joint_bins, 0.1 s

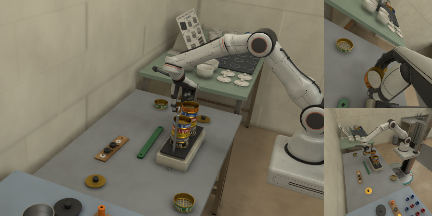R joints 7 43 79 -63 82 93, 680 -211 863, -1 0 -100, -25 -97 0, 73, tips 22 18 177, 34 112 178, 9 113 178, -14 59 81, -31 60 73. Torso joints 493. Base. Camera 224 1408 1688, 29 -84 -45, -93 -37 9

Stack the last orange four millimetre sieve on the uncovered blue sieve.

123 118 132 128 126 118 109 128 128 128 128 128 128 128 128 128 128 129 127 128 128 128 128 128 128 128
